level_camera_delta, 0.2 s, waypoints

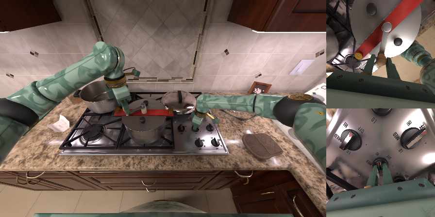R 203 561 401, -1 100 0, -51 0 -86, 13. L -164 334 338, 0 100 -1, 53 -1 -84, 31. Base. Head 0 45. Camera 596, 0 71 71, 100 0 0

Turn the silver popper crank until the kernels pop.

R503500502500500500487 L499500503501505500500 B500500500
